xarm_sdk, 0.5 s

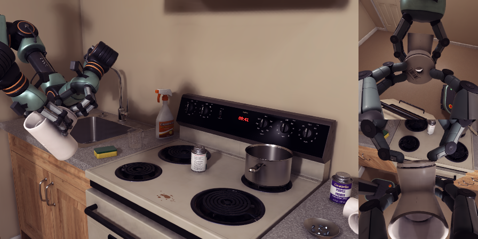R 654 45 320, -10 60 -79, 96 25 7, 63, tips 0 -41 145, 12 39 146, -12 39 146. L 640 88 346, 25 -75 -61, -96 -28 -6, 40, tips 0 29 129, 12 -28 130, -12 -28 130. Camera 1486 -382 584, -65 72 -26, 74 67 1
right.set_servo_cartesian([653.6, 44.8, 319.6, 175.0, -37.5, 107.8])
right.set_gripper_position(426)
right.move_thumb(0.0, -41.3, 145.1)
right.move_index(11.5, 38.9, 146.4)
right.move_middle(-11.5, 39.0, 146.4)
left.set_servo_cartesian([640.3, 87.9, 345.6, -174.6, -51.9, -78.2])
left.set_gripper_position(270)
left.move_thumb(0.0, 29.5, 129.2)
left.move_index(11.5, -27.6, 130.1)
left.move_middle(-11.5, -27.9, 130.0)

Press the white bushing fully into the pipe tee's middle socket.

right.set_servo_cartesian([652.9, 46.8, 322.2, 174.8, -37.7, 108.1])
right.set_gripper_position(325)
right.move_thumb(0.0, -6.6, 135.4)
right.move_index(11.5, 10.0, 139.5)
right.move_middle(-11.5, 10.2, 139.5)
left.set_servo_cartesian([643.2, 76.5, 336.9, -174.8, -51.9, -78.1])
left.set_gripper_position(269)
left.move_thumb(0.0, 29.5, 129.4)
left.move_index(11.5, -27.8, 130.8)
left.move_middle(-11.5, -28.2, 130.4)
